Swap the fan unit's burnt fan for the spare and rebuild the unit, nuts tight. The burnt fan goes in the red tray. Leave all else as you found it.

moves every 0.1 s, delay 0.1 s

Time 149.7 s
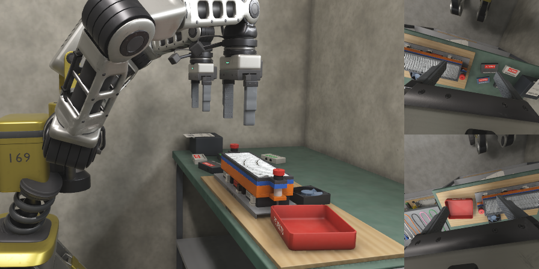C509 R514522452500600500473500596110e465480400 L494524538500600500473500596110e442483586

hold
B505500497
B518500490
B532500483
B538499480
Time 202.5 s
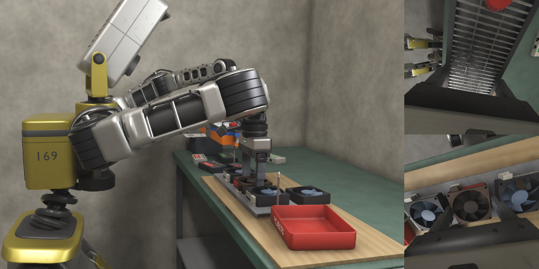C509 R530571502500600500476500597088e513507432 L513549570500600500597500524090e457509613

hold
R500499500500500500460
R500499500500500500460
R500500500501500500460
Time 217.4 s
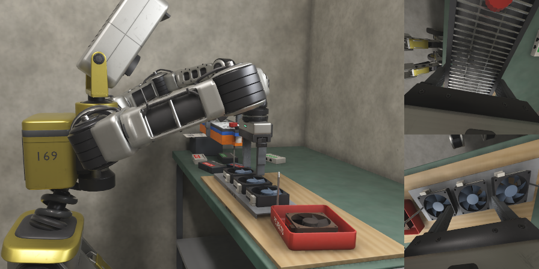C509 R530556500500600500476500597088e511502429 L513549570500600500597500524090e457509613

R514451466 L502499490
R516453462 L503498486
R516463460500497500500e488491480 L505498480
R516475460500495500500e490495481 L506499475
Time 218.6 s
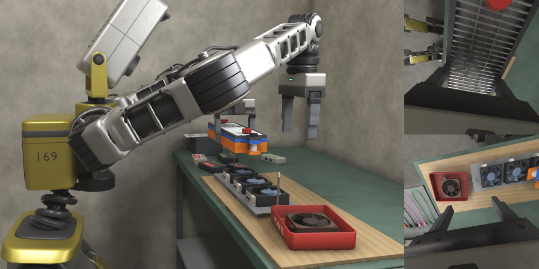C509 R548530458500600501471499596088e502501408 L521549536500600500597500524090e477504591

L508499466e515496472
L508499466e514497471
L508499466e513498470
L508499466e511499470
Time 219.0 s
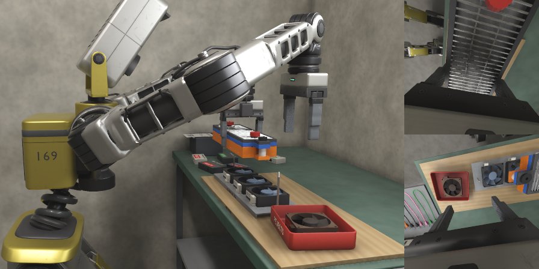C509 R548530458500600501471499596088e502501408 L525549521500600500597500524090e483503579

L507499467e510499470
L507498469e508499471
L506498473e506500474
L505499478e505501478
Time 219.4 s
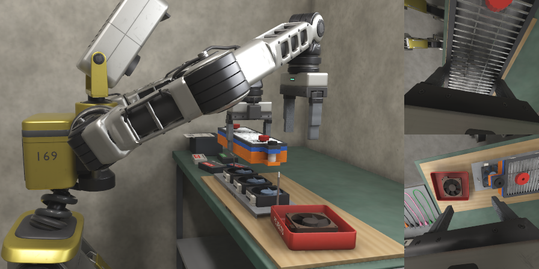C509 R548530458500600501471499596088e502501408 L528549507500600500597500524090e487503566

L504499484e503500484
L502499489
L501500494
L501501498
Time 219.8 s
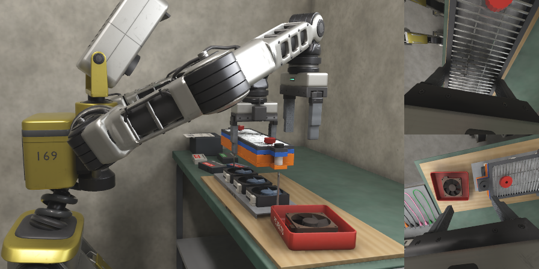C509 R548530458500600501471499596088e502501408 L529549502500600500597500524090e488503561

L500501500
L500501500
hold
hold
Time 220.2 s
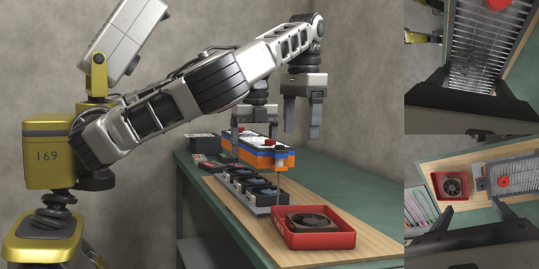C509 R548530458500600501471499596088e502501408 L530550502500600500597500524090e488503561

L499499500
hold
hold
L500500501
L500501501
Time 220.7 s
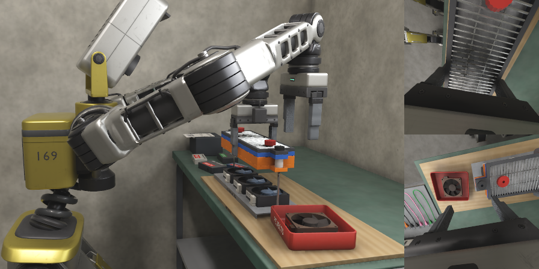C509 R548530458500600501471499596088e502501408 L529550502500600500597500524090e488503561

L500503500
L500504500
L500505500
L500505500
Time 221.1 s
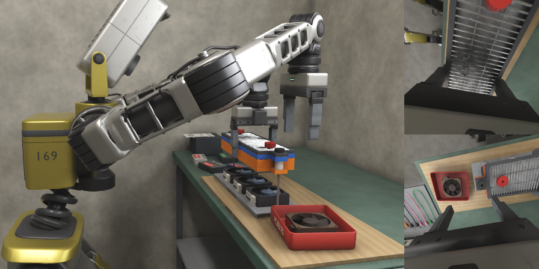C509 R548530458500600501471499596088e502501408 L529552502500600500597500524090e489504561

L500504500
L500502500
hold
hold
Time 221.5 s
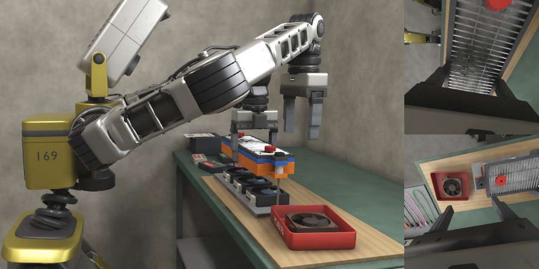C509 R548530458500600501471499596088e502501408 L529554502500600500597500524090e489505561

hold
L499501500
L499504500
L500508500
L500509500
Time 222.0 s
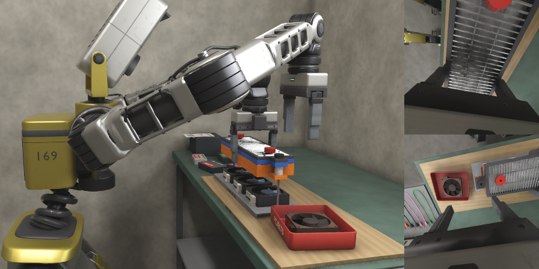C509 R548530458500600501471499596088e502501408 L529556502500600500597500524090e489506562

L500510500
L500510500
L500510500
L500510500
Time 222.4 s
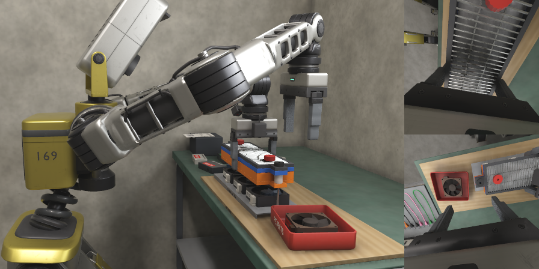C509 R548530458500600501471499596088e502501408 L529561502500600500597500524090e490509562

L500510500e500502501
L499510500e500502501
L499507500e500501501
L500505500
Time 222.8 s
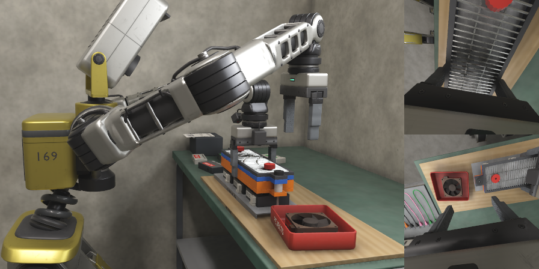C509 R548530458500600501471499596088e502501408 L529565502500600500597500524090e490510563

hold
L500500500
L500499500
hold
L500500500500500500514
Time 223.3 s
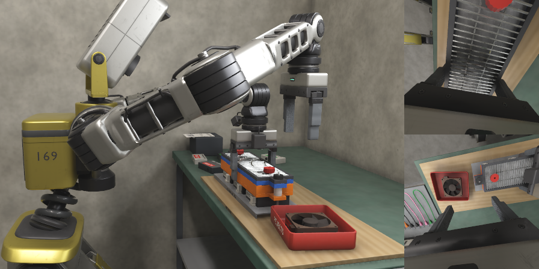C509 R548530458500600501471499596088e502501408 L529566502500600500597500524090e490510563

hold
hold
hold
R500500500500498500462 L500499500
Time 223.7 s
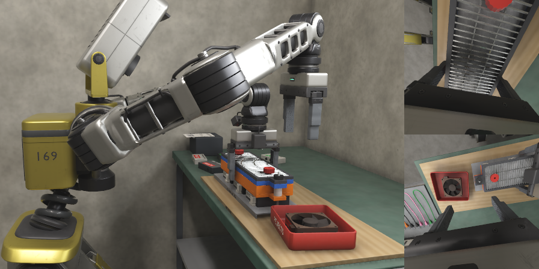C509 R548530458500600501471499596088e502501408 L529566502500600500597500524104e490510563

R499501501500489500500 L500493500
R497503504500480500500 L500485500
R495507508500478500500 L500472500
R492511511500482499500 L499462500500499500500
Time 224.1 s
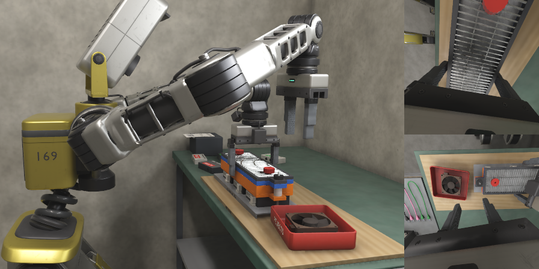C509 R546532460500600501447499585050e503503408 L529557502500600500597500524104e490508562

R490514514500487499500e501502500 L499464502500492500500
R489515516500490500500e501501501 L499472505500483500500
R489515517500492500500 L498484510500468500500e493486506
R489516516500492500500 L497494514500454500500e492487511
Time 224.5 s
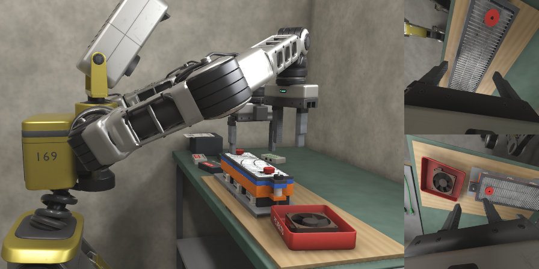C509 R542539467501600501435500576050e503504408 L529547505500600500583500556104e487501562

R490516516500492500500 L496500515500446500500e492489513
R490515516500492500500 L497500516500442500500e492490514
R490514516500493500500 L496500517500441500500e491489514
R491513513500494500500 L496500517500442500500e490488513
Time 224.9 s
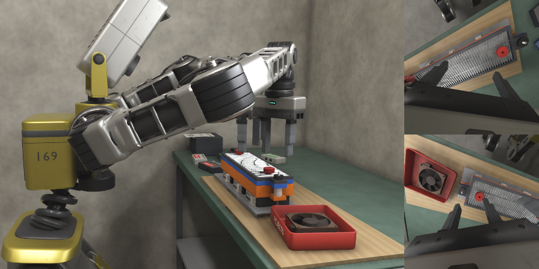C509 R537545474501600500427500568050e505505410 L527547512500600500512500599104e483496568

R494509509500496501500 L496500517500442500500e489488512
R497504505500498501500 L496500516500441500500e488487510
R499502502 L496500516500441500500e488487509
L496500517499442500460e488487509
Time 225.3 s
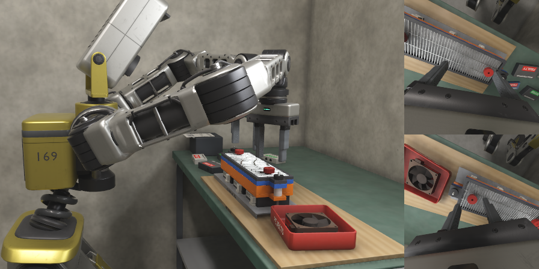C509 R536547476500600500425500566050e506506411 L525547519500600500432500573104e478491573

L496500517499442500460e487486508
L496500516500442500460e487486506
L496499515500444500485e487487504
L497499515500448500500e487488503
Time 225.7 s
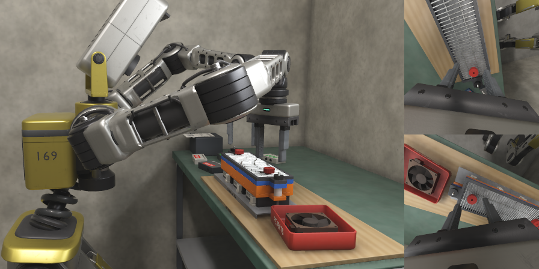C509 R536548475500600500425500566050e506506411 L523547526500600500400500497050e472485576

L498500511500461500500e491491501
L498500507500475500500e494494500
L499500503500488500500
hold
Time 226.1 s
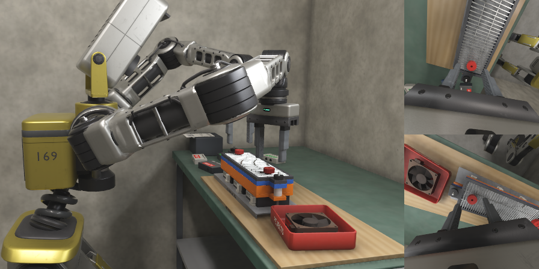C509 R536547475500600500425500566050e506506411 L523547529500600500406500465050e469482576

hold
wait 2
R499503501500500500492 L500504500500500500492
R498507501 L500508500
R499514500 L500513500
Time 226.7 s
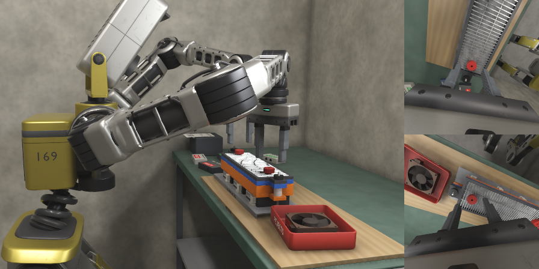C509 R536548476500600500425500566050e506507411 L523548529500600500406500466042e470483576

R500517500 L500517500
R500515500 L500515500
R500510500 L500510500
R500505500 L500505500
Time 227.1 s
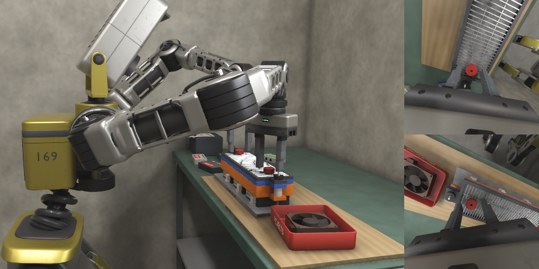C509 R536554476500600500425500566042e506509410 L523554529500600500406500466042e471484577

hold
hold
R500500500500500500460 L500499500500500500460
R500500500500500500460 L500499500500500500460
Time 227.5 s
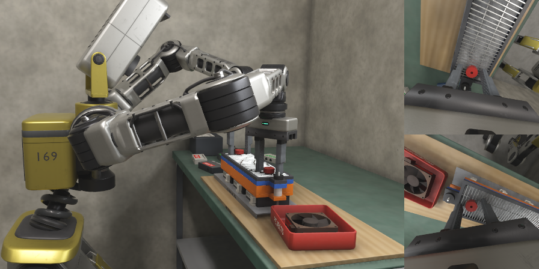C509 R536555476500600500425500566042e507510410 L523555529500600500406500466037e471485577

R500500500500500500467 L500500500500500500476
hold
hold
hold
R500494500 L500495500
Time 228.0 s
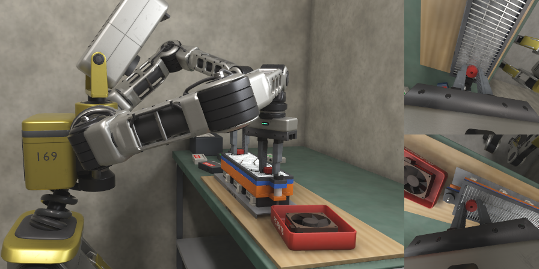C509 R536555476500600500425500566025e507510410 L523555529500600500406500466023e471485577

R500489500 L500489500
R500485498 L499485502
R501485495 L499485504
R504490488 L498490512
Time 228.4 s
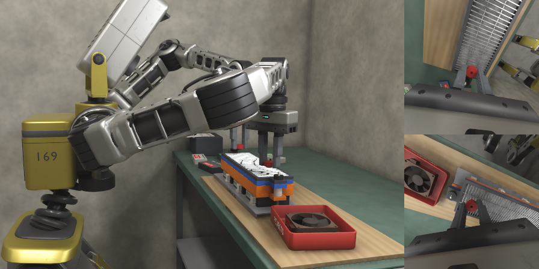C509 R536550475500600500425500566025e506508410 L523550530500600500406500466023e470483578

R506497480 L496497520e490497513
R507500477 L494500524
R506501478 L495500522
R504502485 L497501515
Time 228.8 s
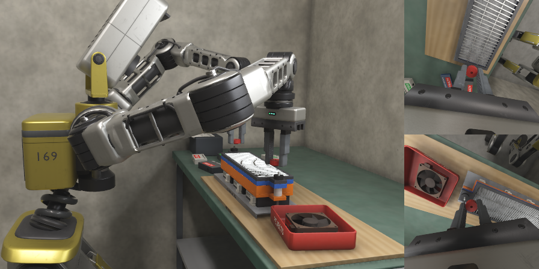C509 R538549466500600501425500566025e503510405 L521549539501600500406500466023e465483584

R502502492 L498502507
R501503497 L499503502
R500504499 L500504501
R500503500
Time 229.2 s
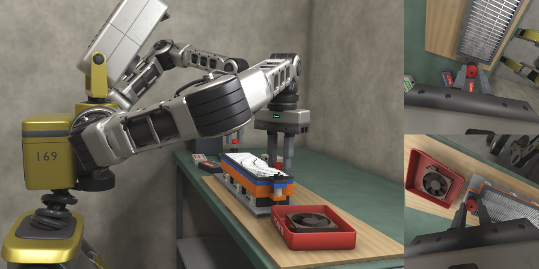C509 R539550464500600500425500566025e503511403 L520550541500600500406500466023e465483586

hold
L500501499
R500500501
hold
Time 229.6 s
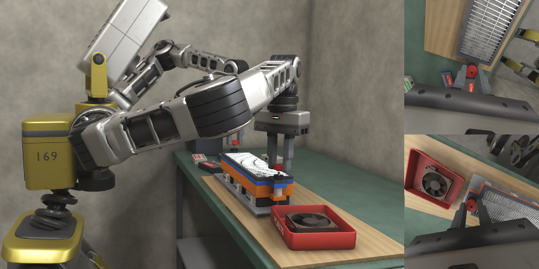C509 R539550464500600500425500566025e503511403 L520551541500600500406500466023e465483586

R500501500
R500503500 L500502500
R500504500 L500504500
R500505500 L500505501
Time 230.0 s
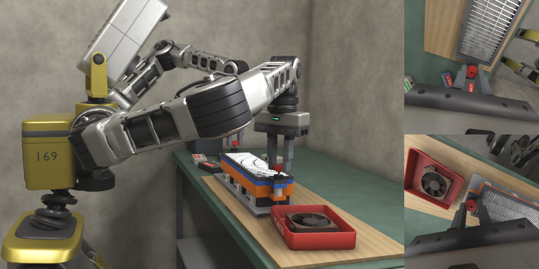C509 R539552464500600500425500566025e503511403 L520552541500600500406500466023e465484586

R500504500e498498498 L500505500
R500503500 L500505500
R500501500
hold
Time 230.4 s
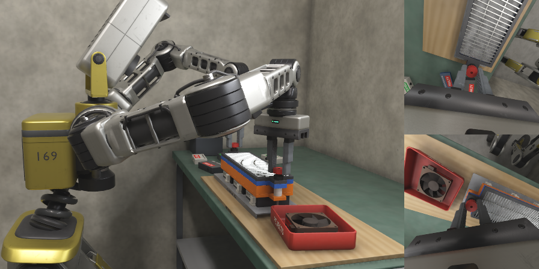C509 R539553464500600500425500566025e502510403 L520553541500600500406500466023e465484586

hold
R500501500500524500500 L500502500500525500500
R500501500500549500500 L500502500500550500500e505511508
R500501500500559500500 L500502500500559500500
R500501500500560500500e498495500 L500502500500560500500
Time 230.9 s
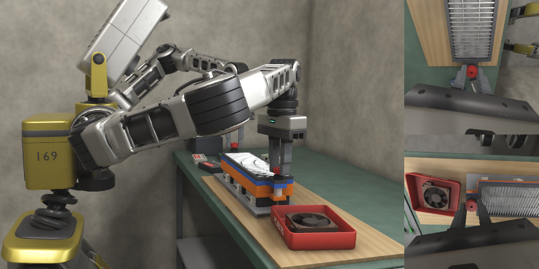C509 R539553464500600500472500596025e502510403 L520553541500600500402500522023e467488589

R500501500500560500500 L500502500500560500500
R500501500501559500500e497492500 L500501500500560500500e506513507
R500501501501559500500 L500501500500561501500
R500501501500560500500 L500501500500561500500
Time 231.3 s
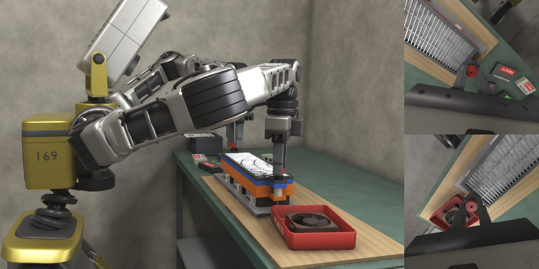C509 R539553464500600500557500582025e501507403 L520553541500600500455500589023e470494592

R500501501501560500500e497493501 L500501500500560500500e505512505
R500501501501560500500 L500501500500560500500
R500501501501560500500 L500501500500560500500e504510503
R500501501501560500500 L500501500501560500500
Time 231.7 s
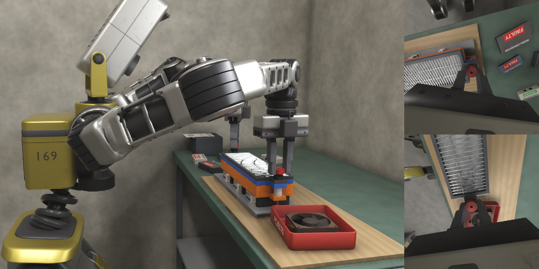C509 R539553464500600500600500496025e500504403 L520553541500600500551500586023e472499594

R500501501501559500500e497492502 L500501500500560500500
R501501501501559500500 L500501500500560500500
R501501501501560500500 L500501500500559500500e504509502
R501501501501560500500 L500501500500559500500
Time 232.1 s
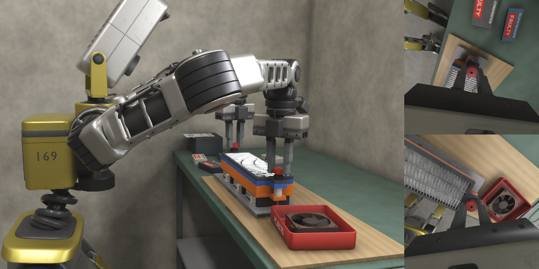C509 R539553464500600500561500420025e498500404 L520553541500600500599500515023e474504595

R501501501501560500500e496491503 L500501500500560500500
R501501501501560500500 L500501500500560500500e503509501
R501501501501560500500 L500501500500560500500
R501501501501560500500 L500501500500560500500e503508501
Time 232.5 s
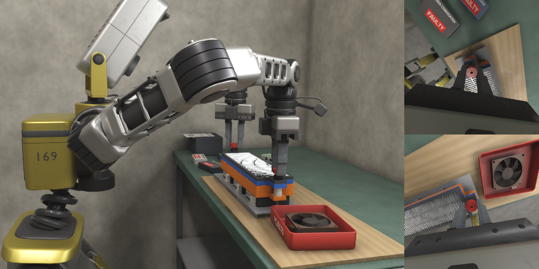C509 R539553464500600500476500403025e497496405 L520553541500600500574500432023e475508596

R501501501501560500500 L500501500500560500500
R501501500501559500500e499498500 L500501500500559500500
R501501500501559500500 L500501500500559500500
R501501500501556500500e500502499 L500501500500556500500e502506501
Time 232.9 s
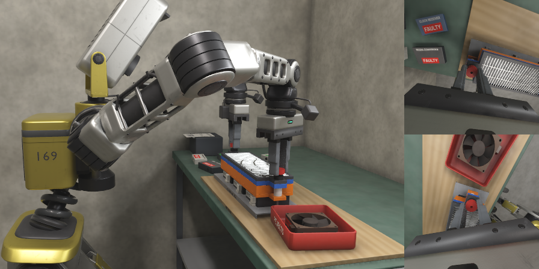C509 R539553464500600500410500456025e496494406 L520553541500600500495500400023e476512596

R501501500501536500500 L500501500500536500500
hold
hold
L500501500500500500500
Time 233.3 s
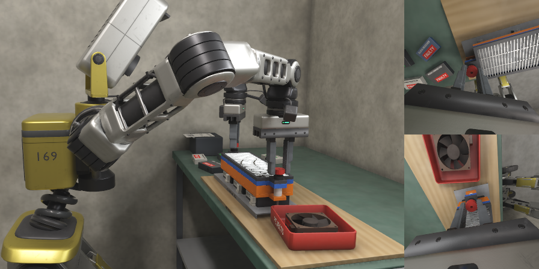C509 R539553464500600501403500476025e496495406 L520553541500600500474500403023e477512596

hold
R501501500500500500513 L500501500500500500515
hold
hold
hold
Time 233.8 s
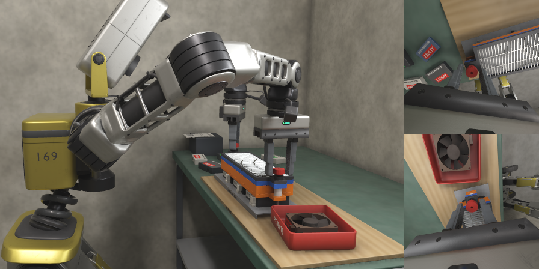C509 R539553464500600500403500476038e496495406 L520553541500600500474500403038e477513596

R500499500500496499500 L500500500500496500500
R500499500500476499500 L501500500500475500500
R500500500500454500500 L501499500500453500500e498493499
R500501500500443500500 L500499500500443500500
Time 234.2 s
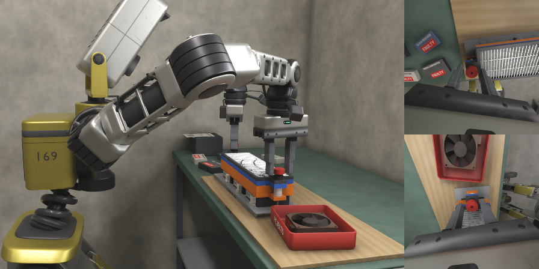C509 R539553464500600500423500436038e497497405 L520553541500600500520500402038e476511596

R500500500500442500500 L500500500500441500500e497490499
R500500500500442499500 L500500500500440500500
R500500500500441499500 L500500500500440500500
R500500499500441500500 L500500500500440500500e497491499
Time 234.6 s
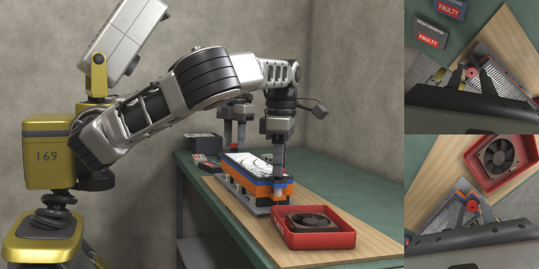C509 R539553464501600501489501401038e499501404 L520553541500600500583500444038e475508596

R500500500499442500500 L500500500500440500500
R500500500500442499500 L500500499500440500500e496489498
R500500500500441500500e501505499 L500500500500441500500
R500500500500441500500 L500499500500441500500
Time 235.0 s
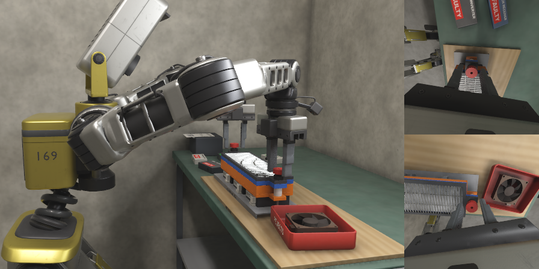C509 R539553464500600501569500427038e500504403 L520553541500600500596500529038e473503595

R500499500500442499500 L500500500500440500500e496490498
R500500500500442499500 L500500500500440500500
R500500500500442500500 L500500500500441500500e496488496
R500500500499441500500 L500500500499441500500
